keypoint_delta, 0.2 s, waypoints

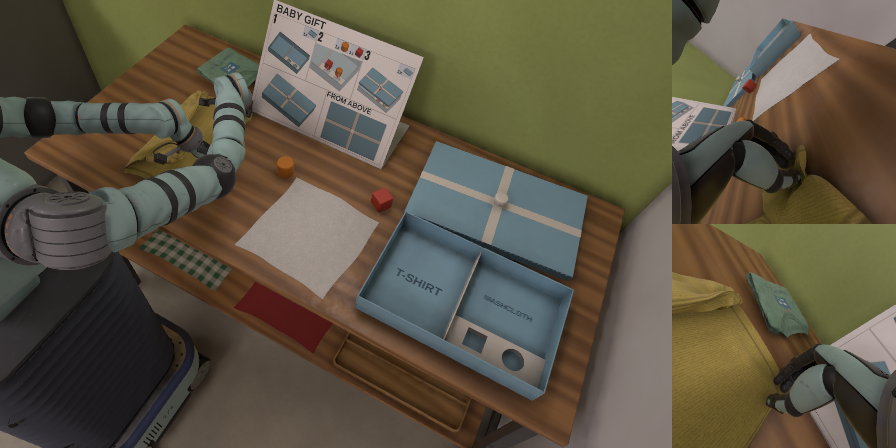R -193 980 1000, 0 100 0, 17 0 98, 12, tips 12 26 105, 18 52 105, 3 51 105. L -238 980 776, 0 100 0, -99 0 14, 13, tips 12 -27 105, 18 -53 105, 4 -51 105. Base. Camera 994, 5 83 55, 100 -7 0

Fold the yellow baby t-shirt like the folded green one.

R501503500501500510498500490t500506500i500495500m500496500 L500503501509499498492499501t500496500i500504500m500505500 B500500500
